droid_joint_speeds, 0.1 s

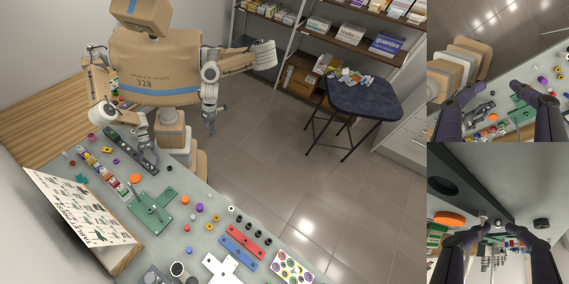R joints 74 -11 -145 105 -49 -73 99, 326 -66 31, 67 24 -71, -33 94 0, 23, tips 0 -20 146, 0 20 147. L joints 130 38 -113 135 -70 23 27, 286 246 301, 1 0 -100, 93 36 1, 37, tips 0 27 146, 0 -27 147. Torso joints 613. Base. Camera 944 227 1081, -60 4 -80, 2 100 4

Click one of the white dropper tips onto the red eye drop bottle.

[0.02, 0.09, 0.00, 0.01, 0.27, -0.01, -0.29, 0.82, 0.000, 0.000, 0.000, 0.000, 0.000, 0.000, 0.02, 0.00, 0.01, -0.02, -0.01, 0.03, -0.01, 0.70, 0.000, 0.000, 0.000, 0.000, 0.000, 0.000, -0.009, 0.000, 0.000, 0.00]
